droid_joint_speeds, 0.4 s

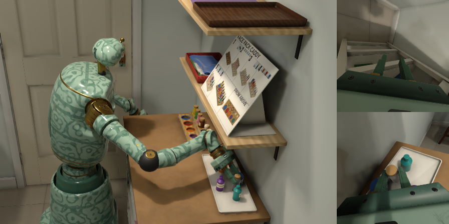R joints 77 50 -56 82 50 -99 -73, 700 -491 849, 51 -60 -62, -77 -63 -2, 29. L joints -11 54 -14 127 28 -64 -24, 410 333 622, 57 0 -83, 83 0 57, 35. Torso joints 173. Base. Camera 154 -1751 1896, 16 86 -48, 99 -16 4

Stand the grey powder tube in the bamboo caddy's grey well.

[0.02, 0.01, 0.02, 0.03, 0.04, -0.05, 0.00, 0.83, 0.00, 0.00, 0.00, 0.00, 0.00, 0.00, 0.00, 0.68, 0.000, 0.000, 0.000, 0.000]
